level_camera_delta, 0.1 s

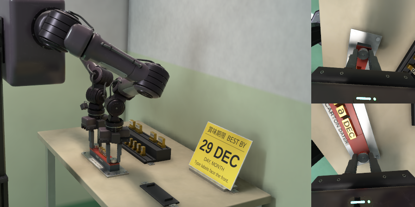R -131 610 1546, 0 100 0, 97 0 24, 28. L -219 610 1700, 0 100 0, 79 0 62, 26. Base. Camera 1513, 1 24 97, 100 -5 0

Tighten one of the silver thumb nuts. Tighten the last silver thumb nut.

R500500500500535500493 L501500500500534500493 B500500500
